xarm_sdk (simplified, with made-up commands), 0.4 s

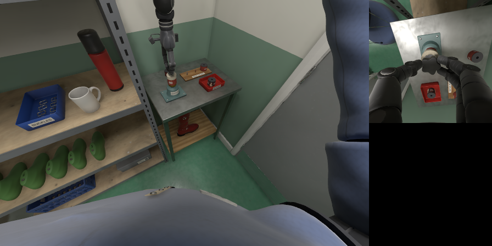R 755 170 1019, 0 0 -100, 91 41 0, 33, tips 0 -30 176, 15 25 178, -15 27 178. Base. Camera 128 8 1395, 57 8 -82, 13 -99 0
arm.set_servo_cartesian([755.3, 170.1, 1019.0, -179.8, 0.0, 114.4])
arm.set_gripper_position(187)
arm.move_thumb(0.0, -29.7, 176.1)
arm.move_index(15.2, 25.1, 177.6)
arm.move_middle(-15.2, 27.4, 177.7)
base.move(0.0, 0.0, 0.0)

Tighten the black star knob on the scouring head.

arm.set_servo_cartesian([756.0, 169.3, 1019.0, -179.7, -0.2, 118.2])
arm.set_gripper_position(251)
arm.move_thumb(0.0, -38.2, 176.4)
arm.move_index(15.2, 35.1, 177.7)
arm.move_middle(-15.2, 36.2, 177.7)
base.move(0.0, -0.1, 0.0)
